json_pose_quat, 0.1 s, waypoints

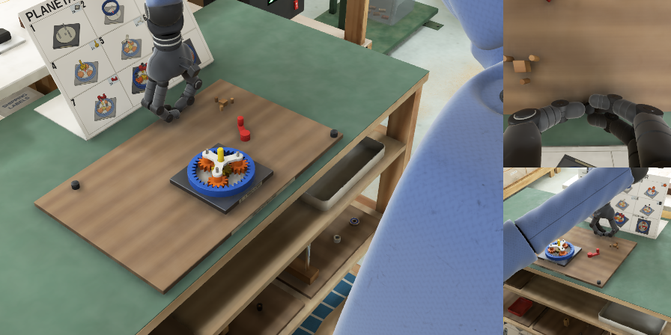R 858 -113 14, 0 0 -100, -4 100 0, 4, tips 0 -15 158, 15 12 160, -15 11 159. Camera -186 630 927, 55 -52 -65, -69 -72 -2
{"arm": {"position": [0.858, -0.113, 0.014], "rotation": [0.000, 0.020, -1.000, -0.001], "gripper": 0.004, "thumb": [0.000, -0.015, 0.158], "index": [0.015, 0.012, 0.160], "middle": [-0.015, 0.011, 0.159]}}

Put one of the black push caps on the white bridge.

{"arm": {"rotation": [-0.002, 0.023, -1.000, -0.001], "gripper": 0.002, "thumb": [0.000, -0.014, 0.157], "index": [0.015, 0.011, 0.159], "middle": [-0.015, 0.010, 0.159]}}
